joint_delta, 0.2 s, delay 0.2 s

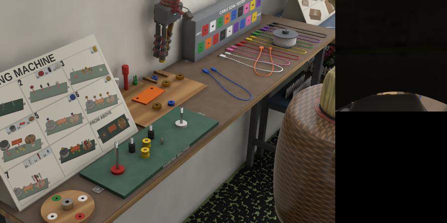R joints 12 30 23 81 3 36 -12, 705 -139 90, 16 0 -99, -5 -100 0, 19. Torso joints 254. Base. Camera -178 1136 761, 48 -71 -51, -83 -56 0

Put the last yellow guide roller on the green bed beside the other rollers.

R494496481526499497507481 B500500500
